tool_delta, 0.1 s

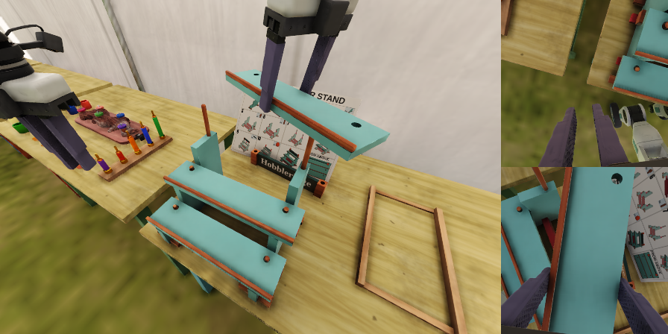R 71 151 359, -11 98 17, 85 0 52, 90. L -352 250 277, -1 100 0, 100 1 -9, 23. Base. Head 3 43. Camera 532, 0 69 73, 100 0 0

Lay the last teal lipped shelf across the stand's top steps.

R516479500504500482490 L500500500 B500500500 E500500
